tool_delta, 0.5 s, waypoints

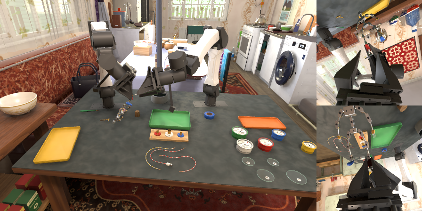R -117 345 716, 66 75 5, -2 -5 100, 12. L -70 333 714, -97 24 -2, -12 -58 -81, 46. Camera 527, 0 47 88, 100 -1 0

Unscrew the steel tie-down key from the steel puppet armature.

R500500500500500500490 L496501499499500549500
